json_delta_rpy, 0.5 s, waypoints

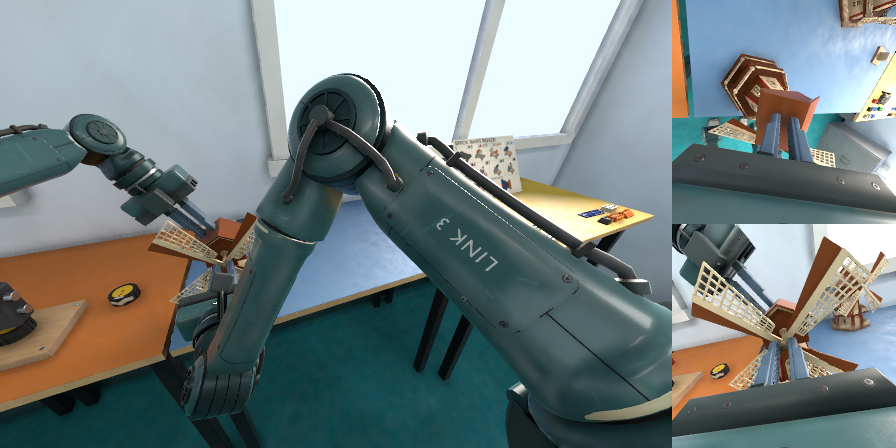R 496 38 161, 100 0 0, 0 -100 1, 13. L 588 66 210, 0 -50 -86, 0 -86 50, 13. Base. Camera 112 -35 450, 80 -33 -50, -38 -92 0

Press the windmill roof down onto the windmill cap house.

{"right": {"position": {"x": -26.9, "y": 0.3, "z": 0.0}, "rotation": {"roll": 0.3, "pitch": -0.2, "yaw": -0.4}, "grip": 0.52}, "left": {"position": {"x": 1.9, "y": 4.6, "z": 15.0}, "rotation": {"roll": 0.4, "pitch": 0.3, "yaw": -0.1}, "grip": 0.48}, "base": {"forward": 0.8, "left": -0.1, "turn_left": 0.0}}
